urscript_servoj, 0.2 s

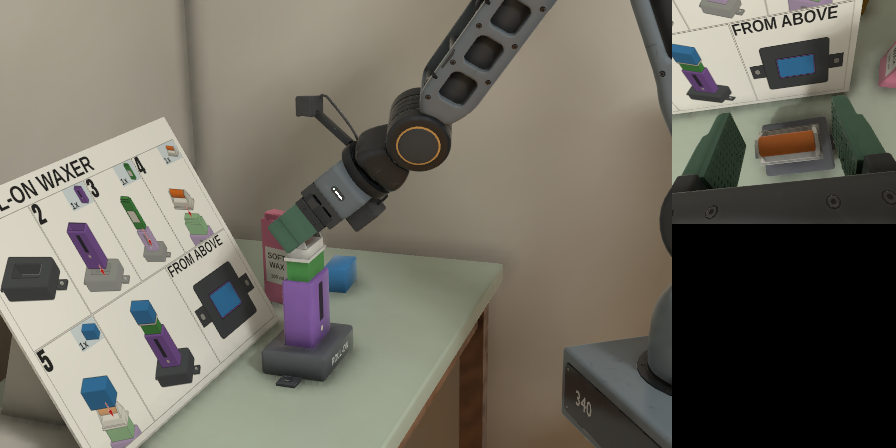R joints 45 12 131 -29 -16 -159, 411 -320 174, 63 -45 -63, -57 -82 1, 71. Torso joints 499. Base. Camera 667 886 569, -23 -92 -31, -97 25 -3
servoj([0.7905, 0.2083, 2.2948, -0.5057, -0.2733, -2.7753])
rq_move(62)
set_torso([0.499])
set_base([0.000, 0.000, 0.0000])

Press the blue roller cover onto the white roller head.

servoj([0.8248, 0.1261, 2.2947, -0.7972, -0.2204, -2.5025])
set_base([0.000, 0.000, -0.0001])
